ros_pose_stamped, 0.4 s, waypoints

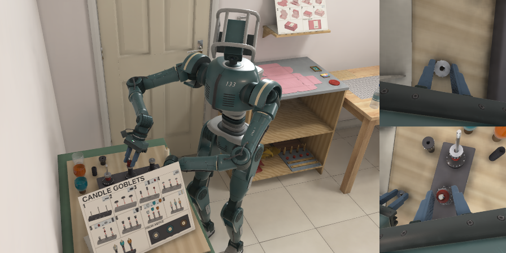R 568 -158 984, 50 0 -87, 2 -100 1, 35. L 593 -5 876, 44 -26 -86, -49 -87 2, 30. Base. Camera 1420 933 2115, -63 -54 -56, -67 75 3
right_pose: {position: {x: 0.5676, y: -0.1579, z: 0.9838}, orientation: {x: 0.967, y: 0.009, z: 0.256, w: 0.004}}
right_gripper: {position: 0.0346}
left_pose: {position: {x: 0.5934, y: -0.0045, z: 0.8762}, orientation: {x: 0.934, y: -0.242, z: 0.254, w: 0.074}}
left_gripper: {position: 0.0300}
base: {forward: 0.0000, left: 0.0000, turn_left: 0.000}

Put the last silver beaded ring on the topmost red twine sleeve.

right_pose: {position: {x: 0.5676, y: -0.1579, z: 1.0118}, orientation: {x: 0.967, y: 0.009, z: 0.256, w: 0.004}}
right_gripper: {position: 0.0376}
left_pose: {position: {x: 0.5908, y: -0.0095, z: 0.8973}, orientation: {x: 0.932, y: -0.251, z: 0.251, w: 0.073}}
left_gripper: {position: 0.0207}
base: {forward: 0.0000, left: 0.0001, turn_left: 0.000}
